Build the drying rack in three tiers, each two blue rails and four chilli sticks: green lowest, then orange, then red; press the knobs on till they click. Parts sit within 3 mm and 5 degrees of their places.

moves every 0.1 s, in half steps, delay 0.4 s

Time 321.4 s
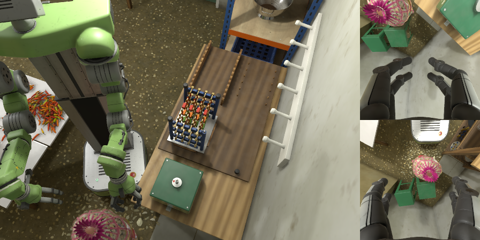C563 R358779302500600500599500514126t518426647i518574647m482574647r482426647e334745370 L449766297509590458597500522033t518524647i518476646m482476646r482525646e430760379

L602530553500494498500
L602530553500482498500
L603528551502468498500
L603528551502462500500
L603530551502462500500
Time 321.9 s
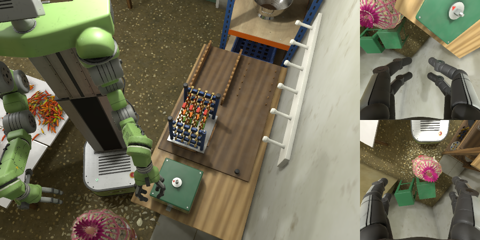C563 R358779302500600500599500514126t518426647i518574647m482574647r482426647e334745370 L469771307509590458598501522033t518524647i518476646m482476646r482525646e434762386

L603530551502462498500
L603528551500462498500
L605528551500460498500
L603528547502460498500
L605530543502462498500
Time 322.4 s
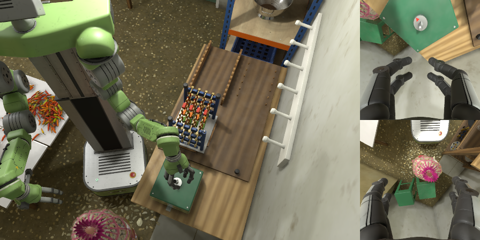C563 R358779302500600500599500514126t518426647i518574647m482574647r482426647e334745370 L502780323520591463587501550033t518524647i518476646m482476646r482525646e439765389

L607530541502462498500
L607530537502462498500
L607532533500462498500
L605540531500462498500
L601548527502462498500
